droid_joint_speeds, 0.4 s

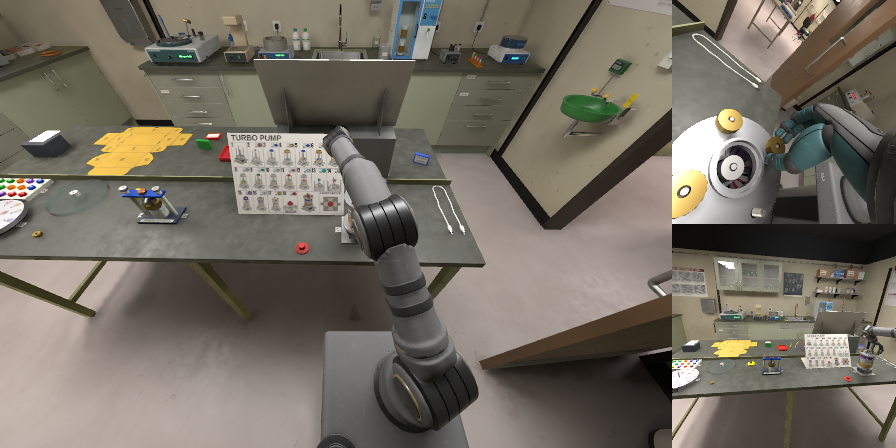R joints -27 42 -17 61 -24 98 118, 527 40 200, -2 -5 -100, -26 -96 5, 26, tips 14 20 105, 20 59 105, 5 60 105. Torso joints 569. Base. Head 0 50. Camera 18 160 687, 64 0 -77, 0 -100 0

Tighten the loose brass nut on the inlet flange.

[-0.03, -0.89, 0.13, 1.28, -0.58, -1.47, -1.07, 0.59, -0.002, -0.003, 0.000, 0.000, 0.004, 0.000, 0.000, 0.000, 0.000, 0.000, 0.000, 0.000, 0.000, 0.00, 0.00]
